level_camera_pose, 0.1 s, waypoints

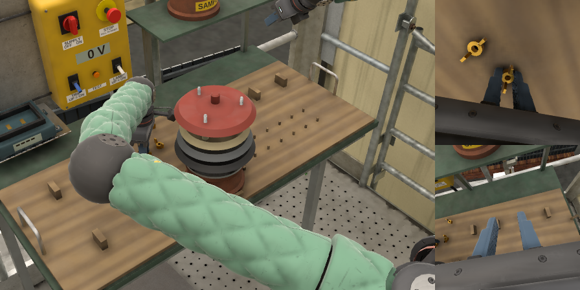R 165 703 1323, -43 71 56, 79 0 61, 31. L -193 1017 1116, -1 100 0, -11 0 -99, 17. Base. Camera 1043, 1 66 75, 100 -1 0
R541676581457571556579500561031 L452754529499600500489500401017 B500500500

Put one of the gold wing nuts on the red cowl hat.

R541676581458571556580500560031 L453734530499600500476500403000
